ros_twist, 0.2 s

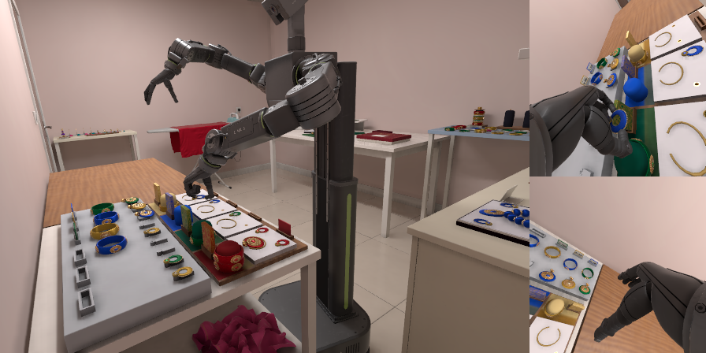R 531 -165 375, 0 0 -100, 100 0 0, 81, tips 13 -10 103, 18 89 104, 3 90 105, -11 90 102, -24 88 86. L 466 168 81, 0 1 -100, -76 65 0, 20, tips 13 -16 91, 14 -61 91, 6 -37 58, -8 -35 52, -18 -34 47. Base. Camera 554 1036 378, -31 -91 -27, -94 34 -5

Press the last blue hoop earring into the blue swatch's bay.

right_twist: {linear: {x: 0.000, y: 0.000, z: 0.000}, angular: {x: 0.00, y: 0.00, z: 0.00}}
right_gripper: {position: 0.081}
right_thumb: {thumb_x: 0.000, thumb_y: 0.000, thumb_z: 0.000}
right_index: {index_x: 0.000, index_y: 0.000, index_z: 0.000}
right_middle: {middle_x: 0.000, middle_y: 0.000, middle_z: 0.000}
right_ring: {ring_x: 0.000, ring_y: 0.000, ring_z: 0.000}
right_little: {little_x: 0.000, little_y: 0.000, little_z: 0.000}
left_twist: {linear: {x: -0.140, y: -0.175, z: -0.070}, angular: {x: 0.00, y: 0.00, z: 0.00}}
left_gripper: {position: 0.018}
left_thumb: {thumb_x: 0.000, thumb_y: 0.000, thumb_z: 0.000}
left_index: {index_x: 0.000, index_y: 0.000, index_z: 0.000}
left_middle: {middle_x: 0.000, middle_y: 0.000, middle_z: 0.000}
left_ring: {ring_x: 0.000, ring_y: 0.000, ring_z: 0.000}
left_little: {little_x: 0.000, little_y: 0.000, little_z: 0.000}
cmd_vel: {linear: {x: 0.000, y: 0.000}, angular: {z: 0.00}}
